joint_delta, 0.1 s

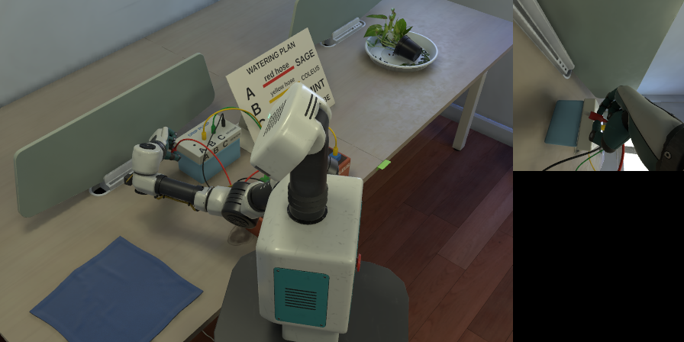R joints 29 23 61 -44 -79 33, 462 -592 139, -47 -57 -67, 64 -75 18, 4, tips 18 31 106, 19 55 108, 6 45 63, -10 43 56, -22 41 51. Torso joints 353. Base. Camera -52 689 1296, 15 -72 -68, -98 -20 0

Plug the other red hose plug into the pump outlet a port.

R476534521473506390496t499502499i501493497m500500500r500500500l500500500 B500500500
